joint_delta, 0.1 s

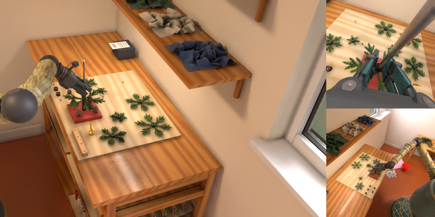R joints 117 24 71 117 -118 -65 -91, 734 100 980, 68 18 -71, 25 -97 0, 20. Torso joints 514. Camera 699 -1456 2084, 21 77 -61, 98 -18 12

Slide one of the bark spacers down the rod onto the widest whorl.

R490498494503485501510480
